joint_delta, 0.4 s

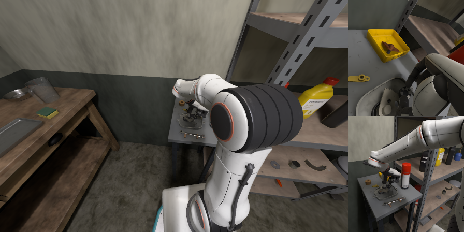R joints -5 7 114 -61 71 84, 568 -78 46, 2 3 -100, 23 -97 -2, 14, tips 24 41 155, 25 88 156, 9 64 88, -14 60 80, -31 59 72. Torso joints 477. Base. Camera 22 146 616, 71 -9 -70, -13 -99 0

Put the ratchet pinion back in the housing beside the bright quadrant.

R501501499500499500499t499500500m500500500r500500500l501500500 B500500500
